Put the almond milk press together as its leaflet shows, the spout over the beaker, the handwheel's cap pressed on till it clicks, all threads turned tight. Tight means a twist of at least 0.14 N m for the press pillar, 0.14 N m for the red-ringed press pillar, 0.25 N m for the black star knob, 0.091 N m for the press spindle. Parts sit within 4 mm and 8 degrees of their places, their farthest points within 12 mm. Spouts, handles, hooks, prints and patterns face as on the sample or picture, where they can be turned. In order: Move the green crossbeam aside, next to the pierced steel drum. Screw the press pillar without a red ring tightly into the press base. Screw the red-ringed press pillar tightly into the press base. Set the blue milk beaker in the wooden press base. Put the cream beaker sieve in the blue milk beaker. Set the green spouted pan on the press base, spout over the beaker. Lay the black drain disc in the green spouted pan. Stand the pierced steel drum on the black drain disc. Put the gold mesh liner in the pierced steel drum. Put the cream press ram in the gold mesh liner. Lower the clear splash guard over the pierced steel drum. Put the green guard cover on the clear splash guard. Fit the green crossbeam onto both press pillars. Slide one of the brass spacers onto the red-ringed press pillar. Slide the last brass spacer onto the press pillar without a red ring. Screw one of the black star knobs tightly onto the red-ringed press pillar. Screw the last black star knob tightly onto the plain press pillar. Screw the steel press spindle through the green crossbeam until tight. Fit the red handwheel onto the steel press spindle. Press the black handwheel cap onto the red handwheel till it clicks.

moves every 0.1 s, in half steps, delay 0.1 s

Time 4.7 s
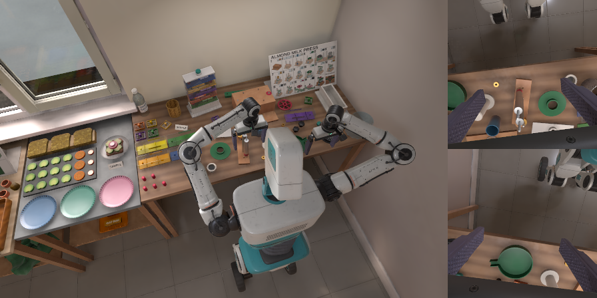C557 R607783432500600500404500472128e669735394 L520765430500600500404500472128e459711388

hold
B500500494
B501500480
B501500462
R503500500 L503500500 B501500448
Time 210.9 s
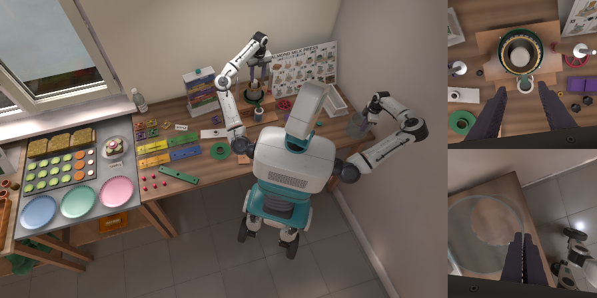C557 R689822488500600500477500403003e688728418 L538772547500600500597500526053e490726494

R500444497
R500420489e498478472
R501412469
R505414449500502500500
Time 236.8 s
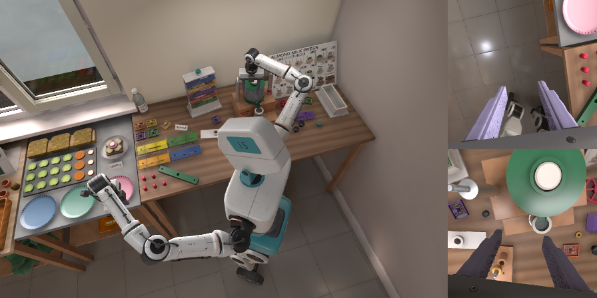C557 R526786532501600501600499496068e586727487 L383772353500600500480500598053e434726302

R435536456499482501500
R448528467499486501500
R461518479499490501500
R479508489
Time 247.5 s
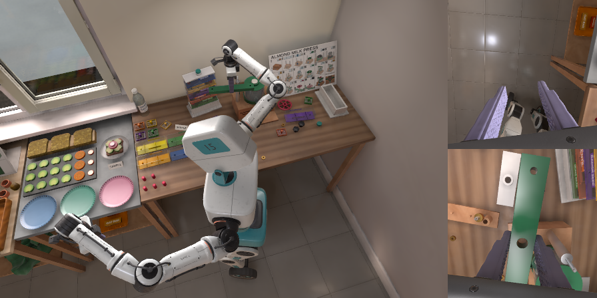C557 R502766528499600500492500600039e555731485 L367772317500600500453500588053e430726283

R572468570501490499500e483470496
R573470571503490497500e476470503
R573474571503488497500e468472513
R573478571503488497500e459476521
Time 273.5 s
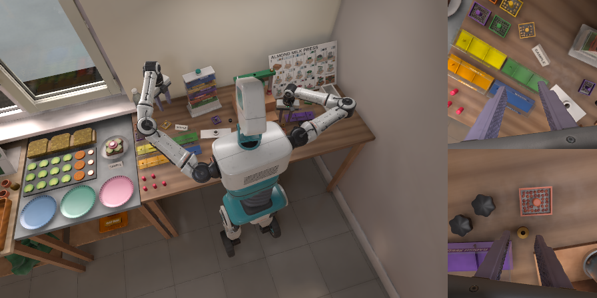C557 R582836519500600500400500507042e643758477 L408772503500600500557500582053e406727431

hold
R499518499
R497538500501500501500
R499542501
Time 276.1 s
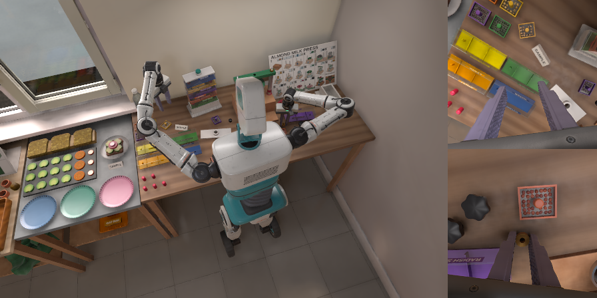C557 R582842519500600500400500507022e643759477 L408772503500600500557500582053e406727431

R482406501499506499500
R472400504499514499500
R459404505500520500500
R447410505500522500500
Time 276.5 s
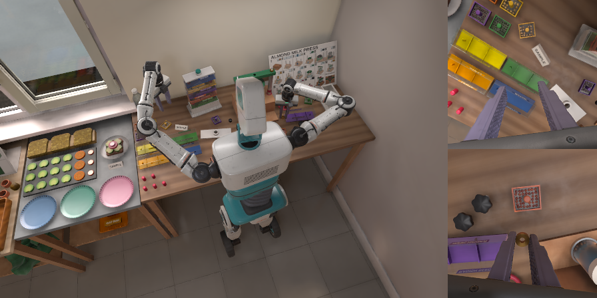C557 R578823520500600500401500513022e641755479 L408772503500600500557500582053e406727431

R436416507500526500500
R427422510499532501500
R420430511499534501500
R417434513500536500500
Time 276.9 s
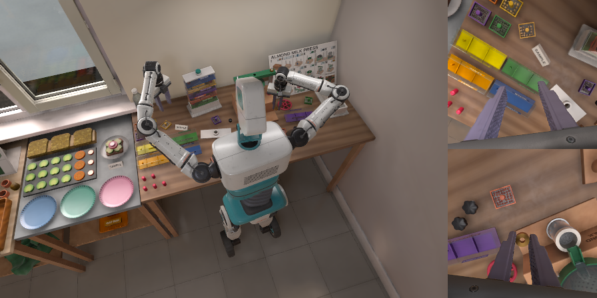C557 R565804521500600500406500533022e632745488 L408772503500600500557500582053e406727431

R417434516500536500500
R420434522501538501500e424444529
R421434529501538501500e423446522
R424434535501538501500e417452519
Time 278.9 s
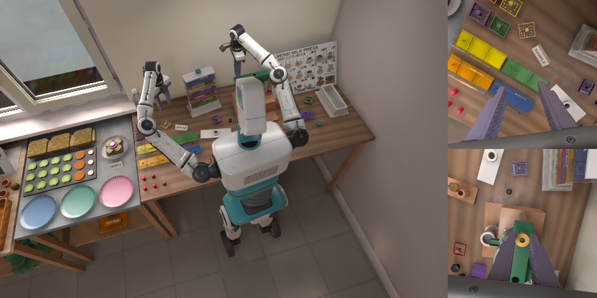C557 R509764552500600500475500597022e557723501 L408772503500600500557500582053e406727431

hold
R501506501
R501510501
R500510500
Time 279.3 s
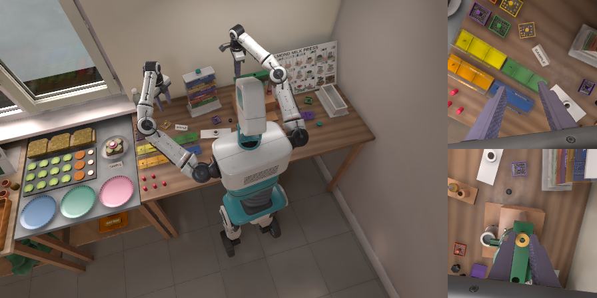C557 R509764552500600500475500597022e558724501 L408772503500600500557500582053e406727431

R500510500
R500510500
R500510500
R500510500
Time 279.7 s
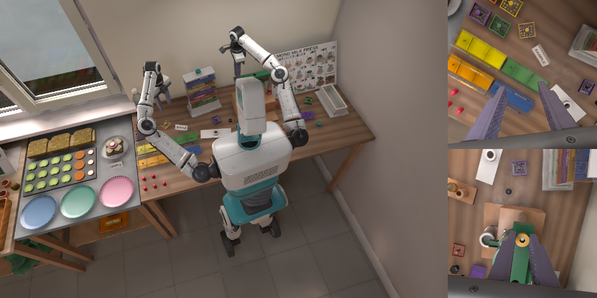C557 R509767552500600500475500597022e559724502 L408772503500600500557500582053e406727431

R500510500
R500508500
R500508500
R500510500
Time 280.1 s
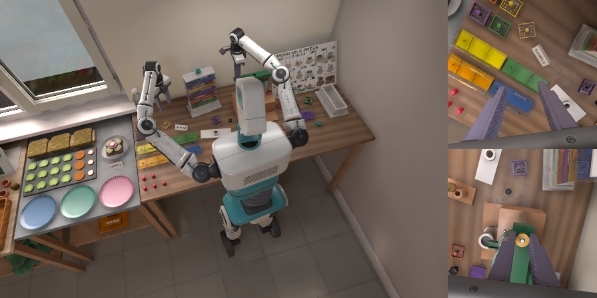C557 R509769552500600500475500597022e561725502 L408772503500600500557500582053e406727431

R500510500
R500510500
R500508500
R500500500
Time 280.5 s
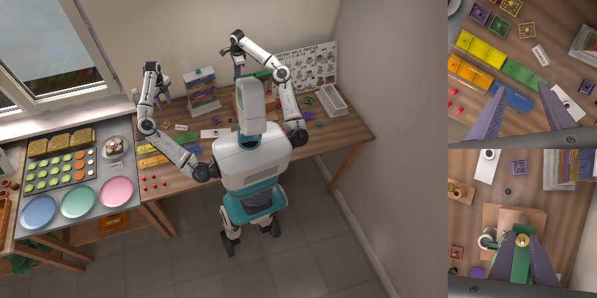C557 R509771552500600500476500597022e562725503 L408772503500600500557500582053e406727431

hold
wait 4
R500500500500500500515
hold
hold
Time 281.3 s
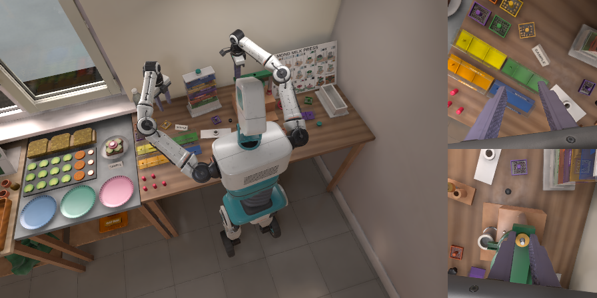C557 R509771552500600500475500597022e562725503 L408772503500600500557500582053e406727431

hold
hold
hold
R500472500
R504442499500498500500
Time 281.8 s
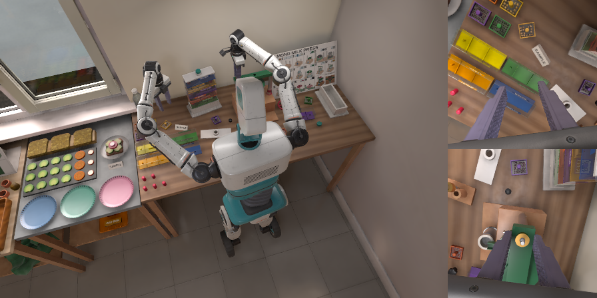C557 R509771552500600500475500597037e562725503 L408772503500600500557500582053e406727431

R525434485500494500500
R549446474499488499500
R576464465500484500500
R592480456500480500500e628472491
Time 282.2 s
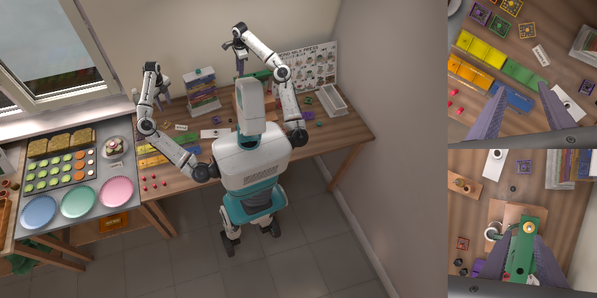C557 R515759549500600500471500596037e564720500 L408772503500600500557500582053e406727431

R600492452500478500500e630476481
R598502450499478499517e620486474
R597514452497478500500e614502474
R595526453497478500500
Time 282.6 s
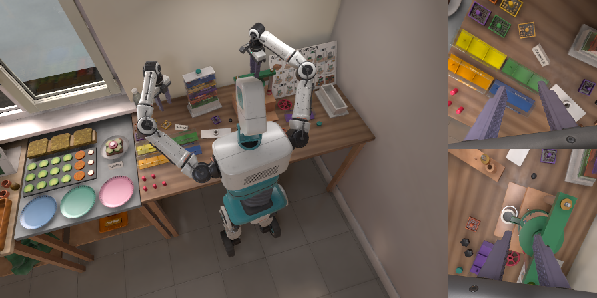C557 R535756539500600501456499590037e592715496 L408771503500600500557500582053e406727431

R591540454497478500500
R587552456499480499500
R582562460499482499500
R577570462499482499500
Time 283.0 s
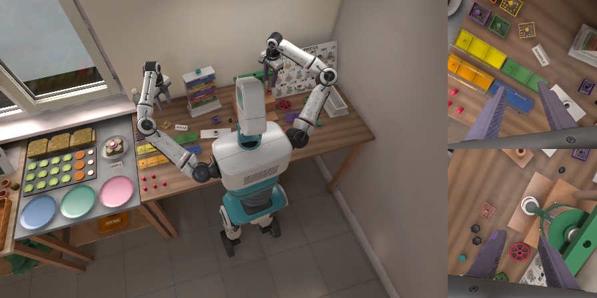C557 R555764529500600501442499582054e615723491 L408772503500600500557500582053e406727431

R572576466499484499500
R568580467497486500500e567562466
R564584469497486500500
R561584469499486499500
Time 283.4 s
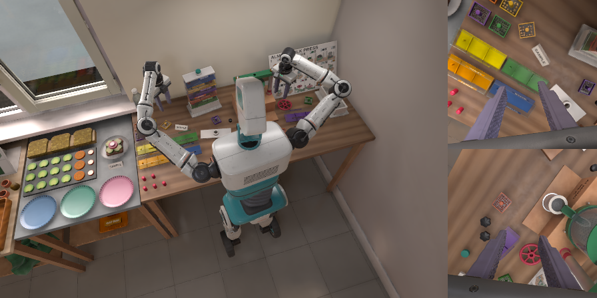C557 R571781522499600501433499574054e633737484 L408772503500600500557500582053e406727431

R559586470499486499500
R558588471499486499500
R558588471499488499500
R556588473499488499500
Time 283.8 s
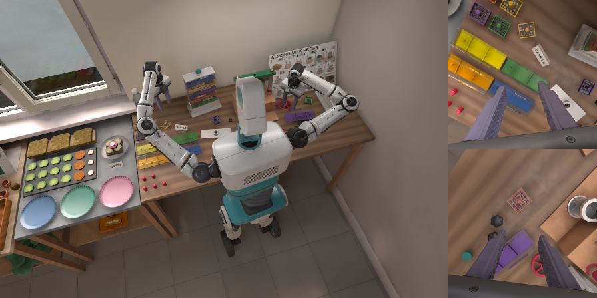C557 R584800515500600500425500566054e644754474 L408772503500600500557500582053e406727431

R555590474500488500500
R551590475500488500500
R541586479501490499500
R528578486501494499500
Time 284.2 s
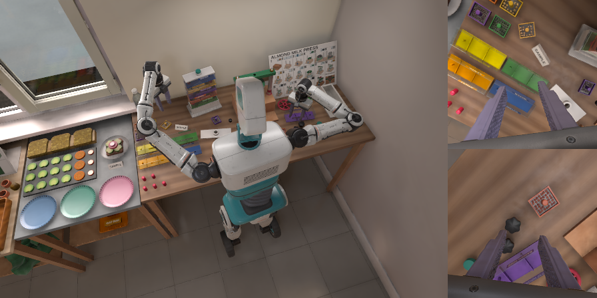C557 R596820509499600500419500559054e651769459 L408772503500600500557500582053e406727431

R514560492
R506540497
R501518501
R499504501
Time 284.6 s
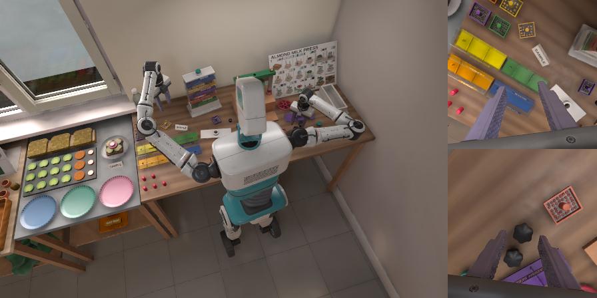C557 R600834507500600500417500556054e652773452 L408772503500600500557500582053e406727431

hold
hold
R500520500
R499538499499500499500
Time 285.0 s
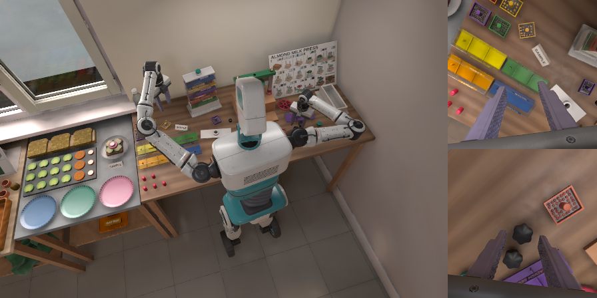C557 R600836507500600500417500556054e652773452 L408772503500600500557500582053e406727431

R500540500
R500532500
R500520500
hold
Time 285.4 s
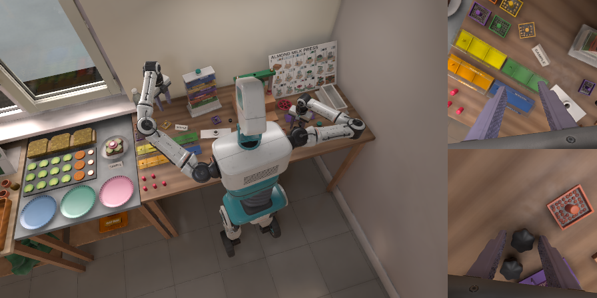C557 R600843507501600500417501556054e652771453 L408772503500600500557500582053e406727431

hold
R500498500500500500477
hold
R499500501
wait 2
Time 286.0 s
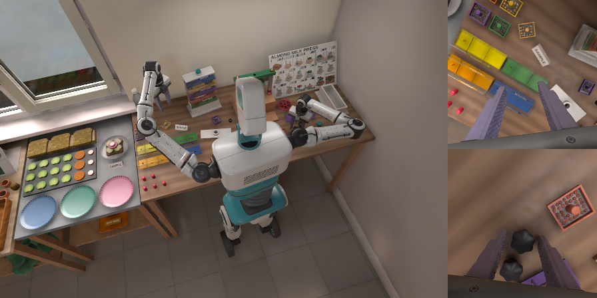C557 R600843507501600500417501556043e652771453 L408772503500600500557500582053e406727431

hold
hold
R500500500500500500493
R500500500500500500504
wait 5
R501488499
R500472500
R495448507499498501500
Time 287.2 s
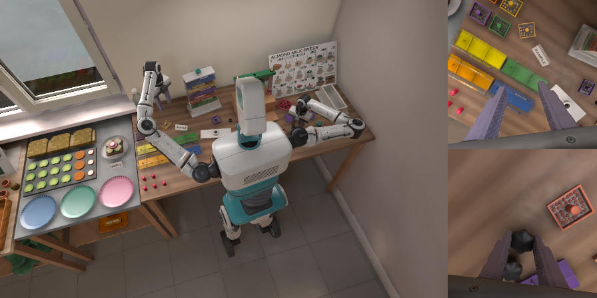C557 R600842507501600500417501556035e652771453 L408772503500600500557500582053e406727431

R489424515499494501500
R483410523500492500500
R480404529500490500500
R479404533500488500500
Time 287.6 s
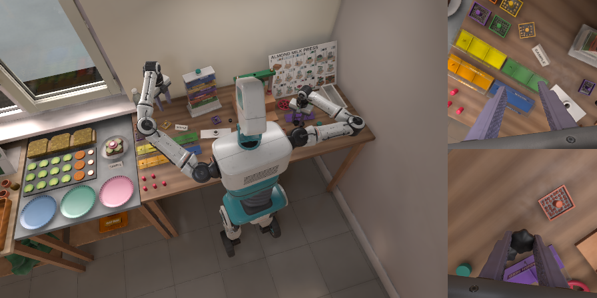C557 R598826510500600500415500553035e651769458 L408772503500600500557500582053e406727431

R477404534500488500500
R477404534500488500500
R476404536500488500500
R474406537500486500500
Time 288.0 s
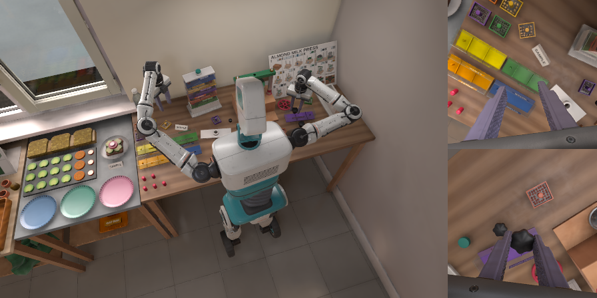C557 R593802518500600500410500544035e645757472 L408772503500600500557500582053e406727431

R474406537500486500500e464440547
R476408539501486499500e460436542
R474408540501486499500e456436538
R471412545500486500500e449432536
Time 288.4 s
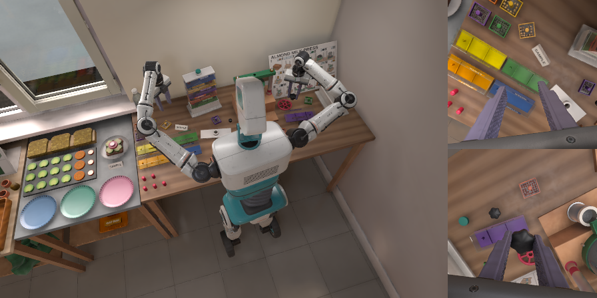C557 R588784526500600500407500536035e639747480 L408772503500600500557500582053e406726431

R467414550500484500500e442424529
R464420555501480499500e434422526
R461426561503478500500e425428525
R453442570503476500500e414434528
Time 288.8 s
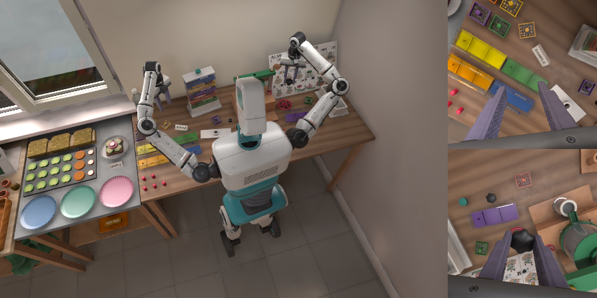C557 R581765536500600499403500523035e626731487 L408772503500600500557500582053e406727431

R450458579503474500500e402448533
R445478585503472500500e394472541
R444498587503470500500e389494548
R451514580501472499500e392508542
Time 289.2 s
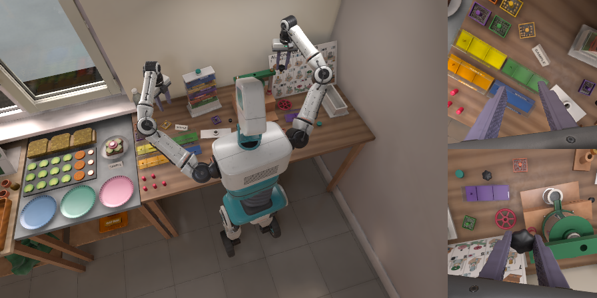C557 R570755553500600499400500504035e604720495 L408772503500600500557500582053e406727431

R460526566501478499500e405516533
R477532537503488500500
R494532514
R504520502
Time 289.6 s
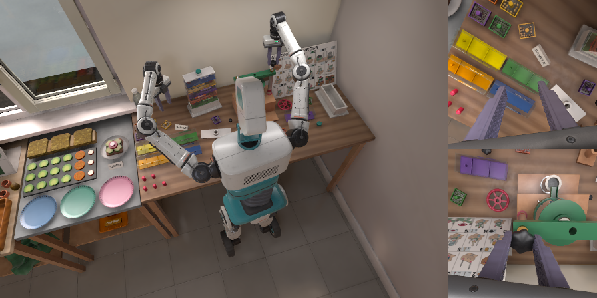C557 R561759566500600500401500487035e586722502 L408772503500600500557500582053e406727431

hold
hold
hold
hold
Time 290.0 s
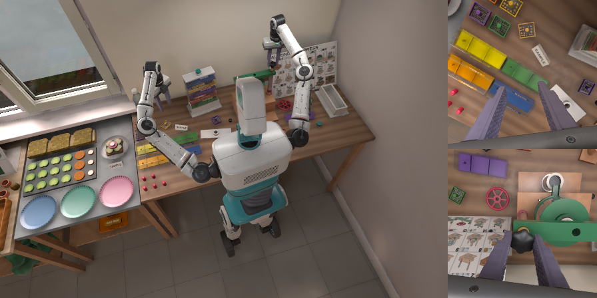C557 R561762566500600500401500487035e589723502 L408772503500600500557500582053e406727431

R500502500500494500500
R499504501500486500500
R497506500500482500500
R499506499500484500500
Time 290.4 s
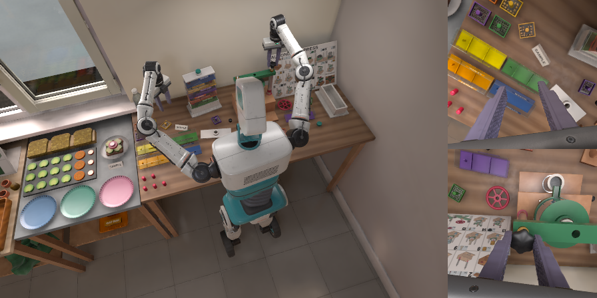C557 R561762566500600500402500481035e589723502 L408772503500600500557500582053e406727431

R500508500500490500500
R500508500
R500510500
R500510500
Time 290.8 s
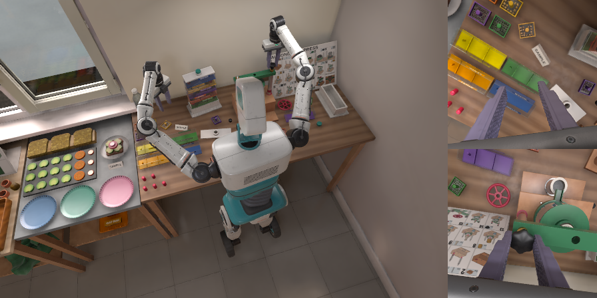C557 R561764566500600500403500474035e590724502 L408772503500600500557500582053e406727431

R500510500
R500508500
hold
R500508500
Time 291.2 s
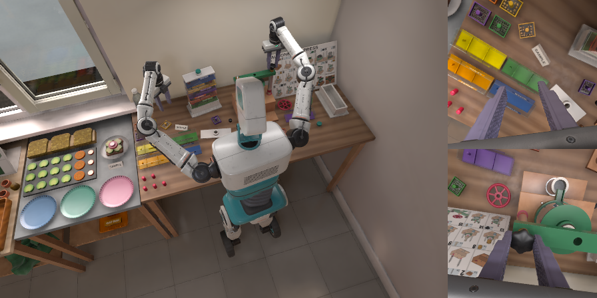C557 R561765566500600500403500474035e591724502 L408771503500600500557500582053e406727431

hold
R500500500
hold
hold
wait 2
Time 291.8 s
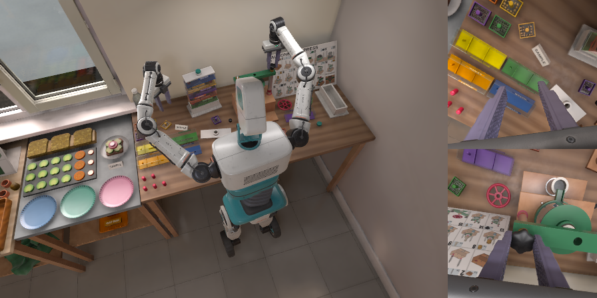C557 R561765566500600500403500474035e591724502 L408772503500600500557500582053e406727431

hold
R500500500499546501500
R500502500499592501500
R499502499499610501500
R500502500499610501500
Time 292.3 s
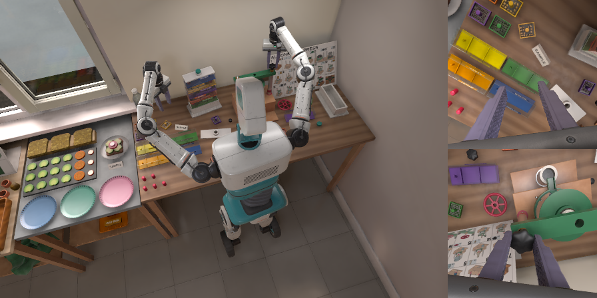C557 R561765566500600500402500518035e591724502 L408772503500600500557500582053e406727431

R500502500499610501500
R500502500499610501500e499492496
R500502500500610500500
R499502501500610500500
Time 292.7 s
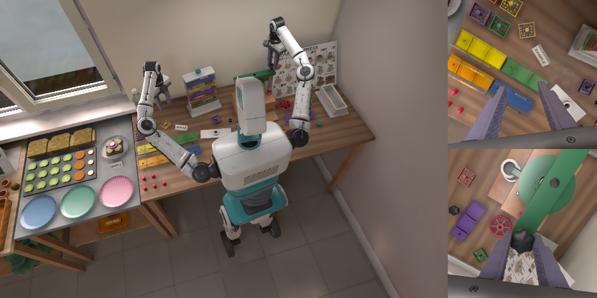C557 R561765566500600500448501585035e590723502 L408771503500600500557500582053e406726431

R499502501500610500500
R500504500500610500500
R500504500500612500500
R500504500500612500500
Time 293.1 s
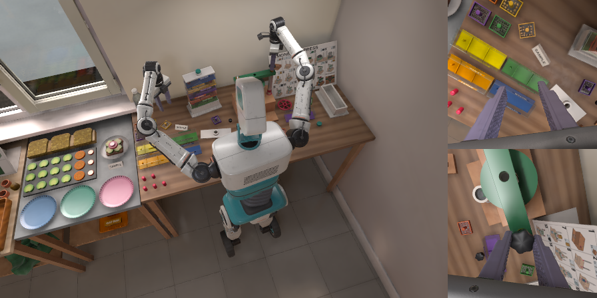C557 R561765566500600500538500592035e590722501 L408772503500600500557500582053e406726431

R499504501500610500500e496490493
R499504501500610500500
R499504501500610500500
R500504500500610500500
